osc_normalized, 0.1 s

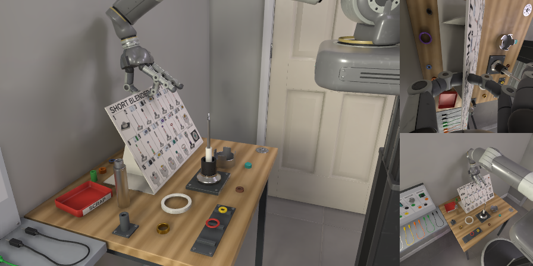R 716 -69 1023, -26 0 -97, -97 1 26, 3, tips 0 -15 158, 30 121 160, 0 12 160, -30 125 157. Base. Camera 155 885 1326, 33 -87 -38, -94 -35 -1

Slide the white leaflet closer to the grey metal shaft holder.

[-0.024, -0.024, 0.000, 0.000, 0.000, 0.000, 0.99, 0.000, 0.012, -0.006, 0.000, -0.019, 0.013, 0.000, -0.017, -0.006, 0.000, -0.031, 0.025, 0.000, 0.000, 0.000]
